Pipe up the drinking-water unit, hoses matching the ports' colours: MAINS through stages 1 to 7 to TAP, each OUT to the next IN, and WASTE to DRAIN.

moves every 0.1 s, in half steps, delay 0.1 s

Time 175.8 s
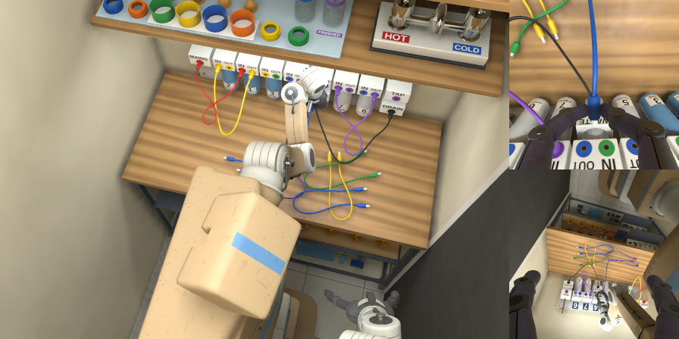C564 R547771306502587548400500504126t500426646i500574647e520717223 L540851490503599512404500526009t500513645i500488646e517810421

L533500563482500503500
L516508543496500501500
L505510524
L501506512
hold
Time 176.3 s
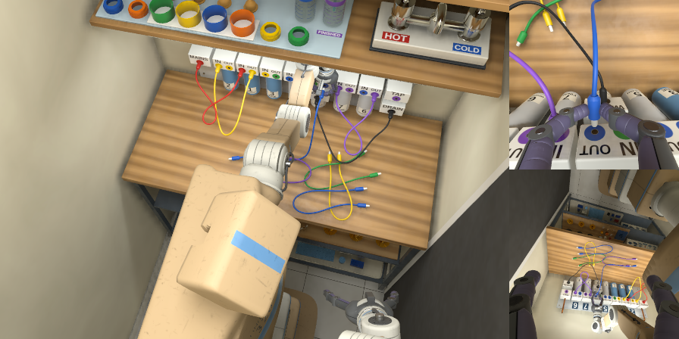C564 R547771305502587549400500504126t500426646i500574647e520718222 L543853498502600508404500527009t500513645i500488646e513798436

hold
hold
hold
hold
L500496503497496500500t500472484i500539474
L500496507494494502500t500464476i500549460
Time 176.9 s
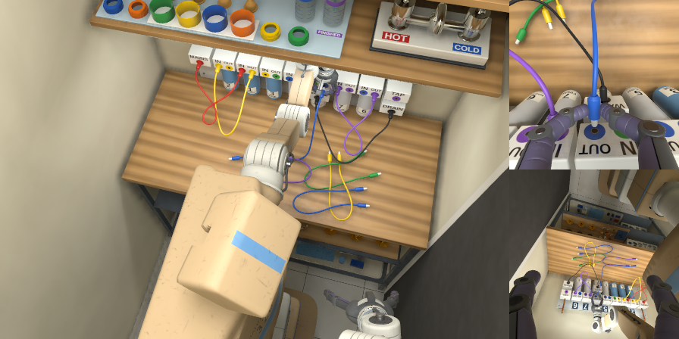C564 R547771306502587548400500504126t500426646i500574647e520717222 L543853499502600508403500526009t500513645i500488646e513797437

L500496510496496501500t500463474i500550457
L500494510
L501494512
L501494512
L503494513
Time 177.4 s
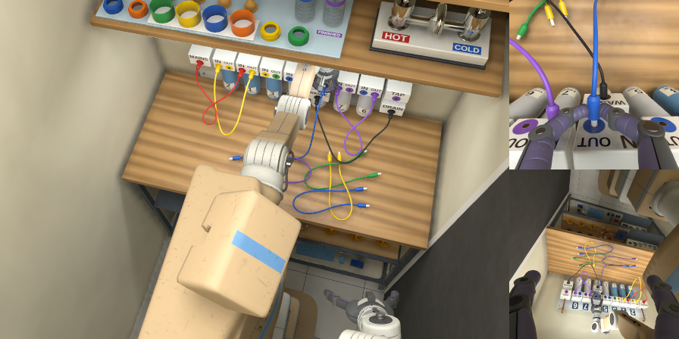C564 R547771305502587549400500504126t500426646i500574647e520717222 L544853502501600505403500524008t500512645i500488645e513791441

L502494516
L503496520
L504496522
L505494524
L505494524
